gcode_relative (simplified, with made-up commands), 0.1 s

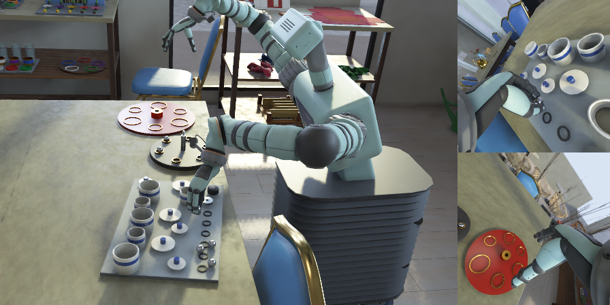R 555 -334 274, 0 0 -100, 100 0 0, 81, tips 13 -10 103, 18 89 104, 3 90 105. L 551 316 64, 0 0 -100, -53 -85 0, 14, tips 13 -26 104, 18 -53 105, 3 -51 105. Base. Camera 675 1303 765, -17 -86 -48, -99 16 7

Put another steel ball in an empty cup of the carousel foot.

T1 G91 G1 X0.1 Y-0.4 Z-0.2
T2 G91 G1 X-1.5 Y-23.5 Z5.6 A0.0 B0.0 C-2.4 S0.0
